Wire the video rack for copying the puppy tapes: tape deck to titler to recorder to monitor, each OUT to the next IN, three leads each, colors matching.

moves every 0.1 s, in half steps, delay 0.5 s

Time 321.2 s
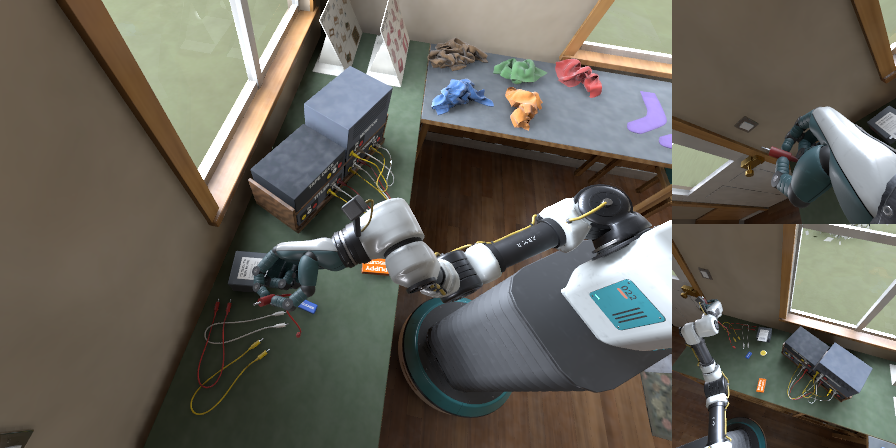C561 R476617280449525418421526556001t518534606i519556608m507545564r490542556l478541551e570663308

B467470463
B469473465
B474477470
B480483478
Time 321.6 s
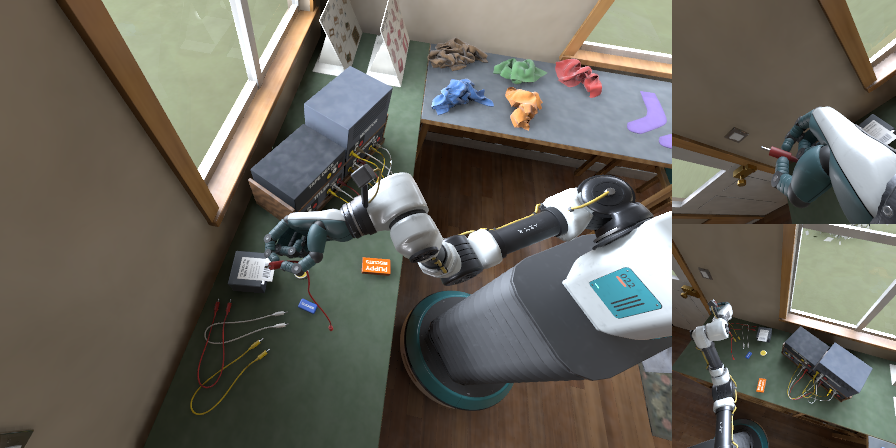C561 R480617304443525421426525562001t518534606i519556608m507545564r490542556l478541551e577663329

B489490487
hold
hold
hold
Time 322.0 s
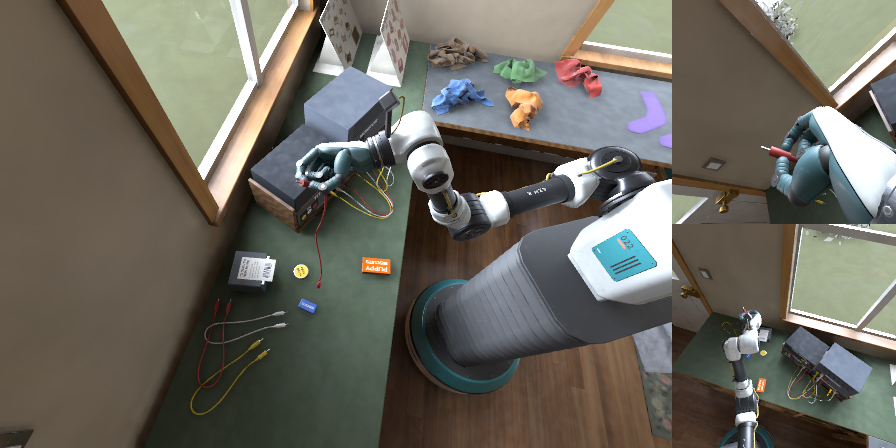C561 R489617337436525427431526568001t518534606i519556608m507545564r490542556l478541551e586663348

hold
hold
hold
hold
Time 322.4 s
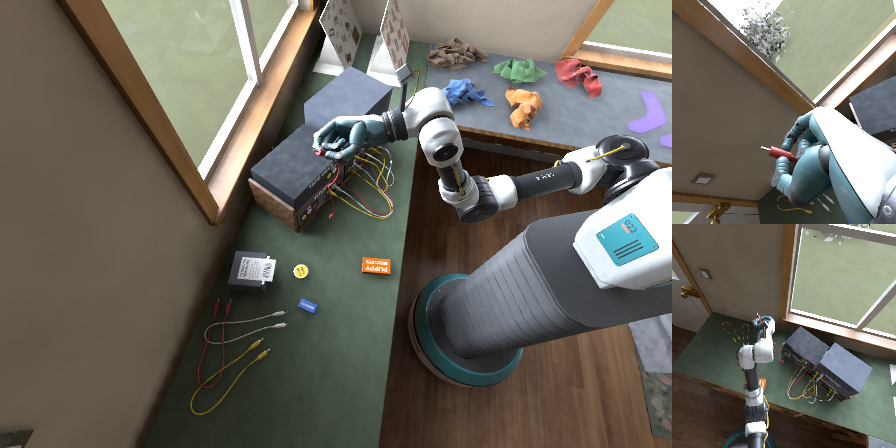C561 R495616351433525430434525571001t518534606i519556608m507545564r490542556l478541551e591663358

hold
hold
hold
hold
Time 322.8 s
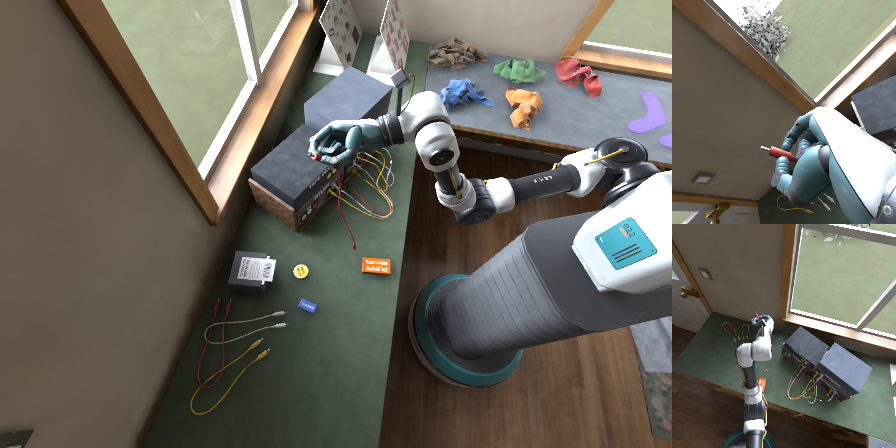C561 R493617349434525430434526571001t518534606i519556608m507545564r490542556l478541551e591663358

hold
hold
hold
hold
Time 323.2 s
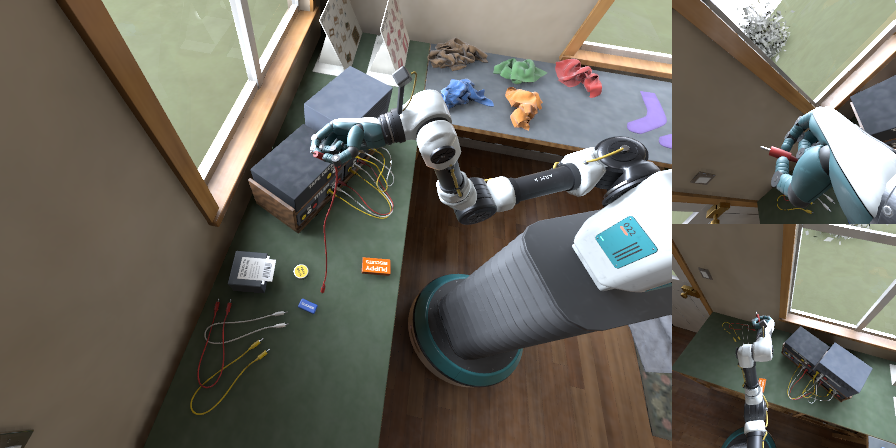C561 R493617350433525430434526571001t518534606i519556608m507545564r490542556l478541551e591663358

hold
hold
hold
hold
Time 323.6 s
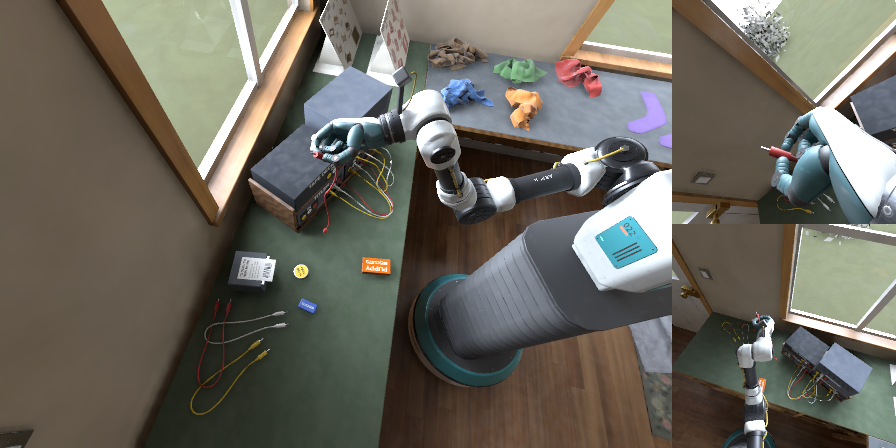C561 R493617350433525430434526571001t518534606i519556608m507545564r490542556l478541551e591663358

hold
hold
hold
hold
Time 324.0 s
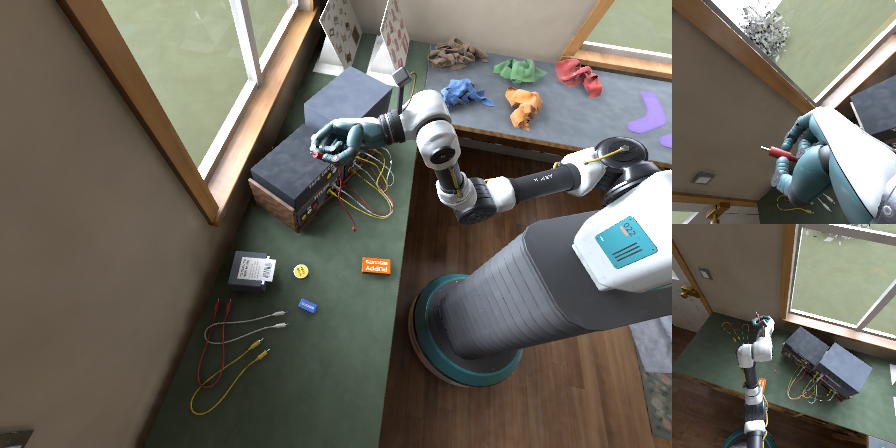C561 R493617350433525430434526571001t518534606i519556608m507545564r490542556l478541551e591663358

hold
hold
hold
hold
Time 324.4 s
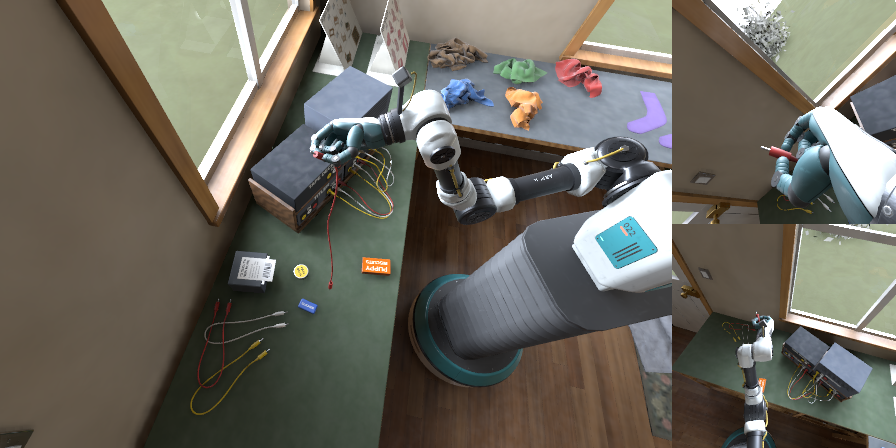C561 R493617350433525430434526571001t518534606i519556608m507545564r490542556l478541551e591663358

hold
hold
hold
hold
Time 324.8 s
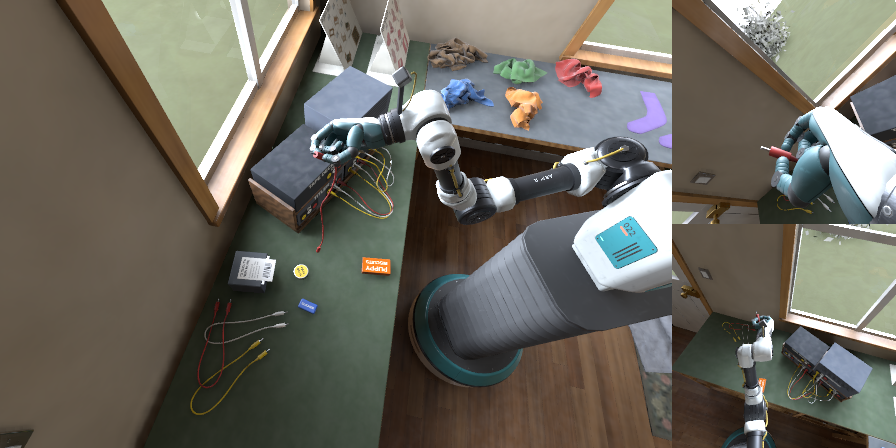C561 R493617350433525430434526571001t518534606i519556608m507545564r490542556l478541551e591663358

hold
hold
R499518490498504500500
R498544488498510502500
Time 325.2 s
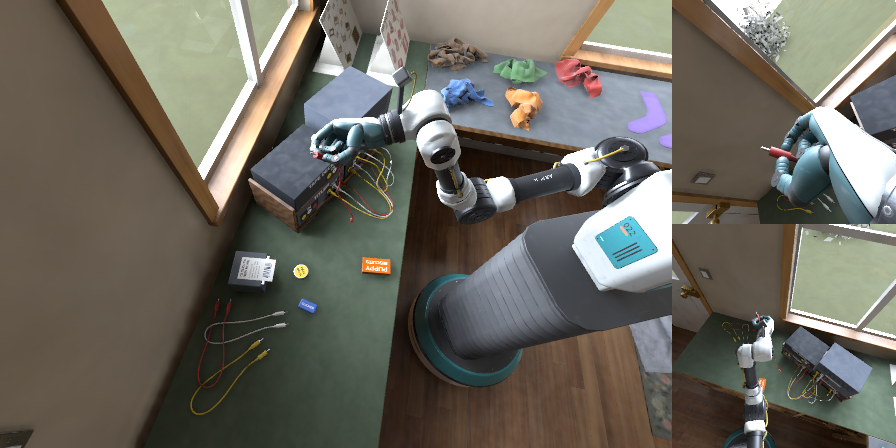C561 R493617350433525430434526571001t518534606i519556608m507545564r490542556l478541551e591663358

R511570510496518499500
R532576545498524500500
R550574578496528497500
R556566589494526497500t501503499i501495497
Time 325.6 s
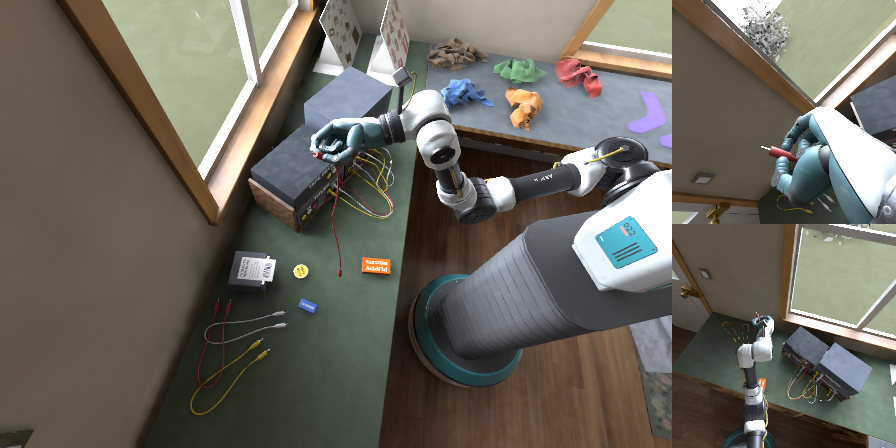C561 R493617350433525430434526571001t518534606i519556608m507545564r490542556l478541551e591663358

R558558593493524493500t501504499i501494497
R558558591493520491500t501505498i501493496m500500499
R558558591496520487500t501507497
R558560589496518485500t501508496i501492495
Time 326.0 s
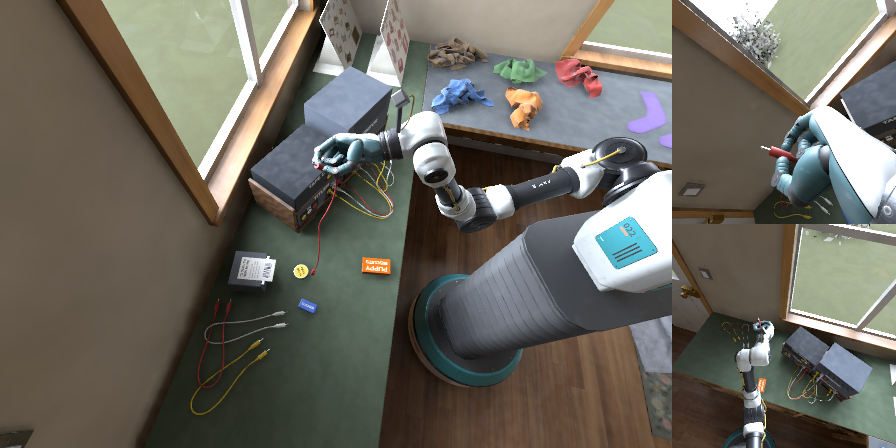C561 R496630354425524438444527578001t518534606i519556608m507545564r490542556l478541551e597678359

R559560587499520482500t501509496
R559562585499520482500
R557562583501522480500i502490495
R557566583501524480500
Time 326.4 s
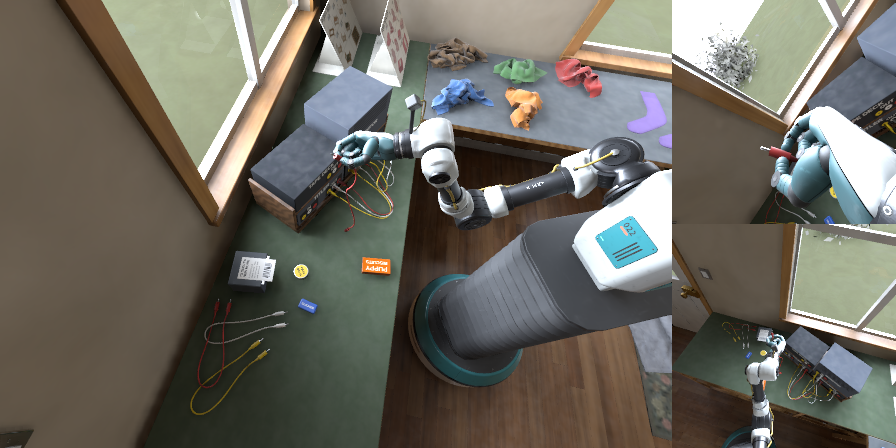C561 R505641371418524448456532584001t518534606i519556608m507545563r490542556l478541551e602687368

R556566578503526478500i502491495
R558572577503528478500t501507497i501492496
R556572575503528478500i501493496
R556574573503530478500t501505498i501494497
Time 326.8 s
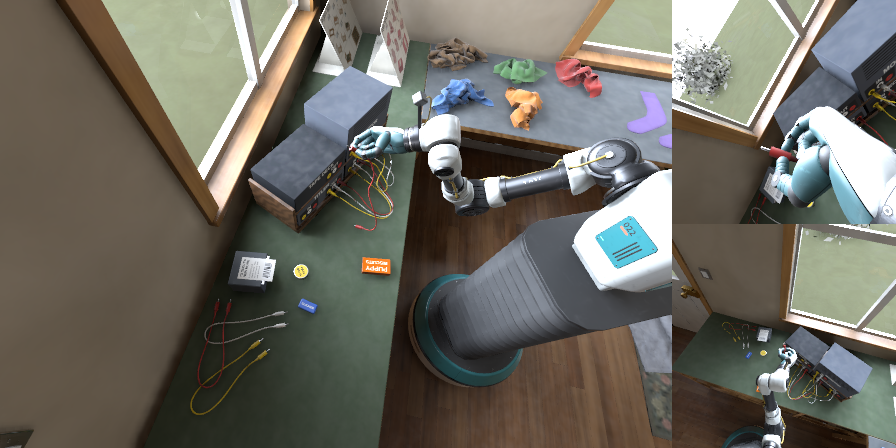C561 R515654388415532458471538588001t518535606i519556608m507545563r490542556l478541551e609695384

R556574573503530478500t501506497i501493496
R557574569503528478500t501506498i501494497
R559576569503528476500t501505498i501495497
R559578569503528476500
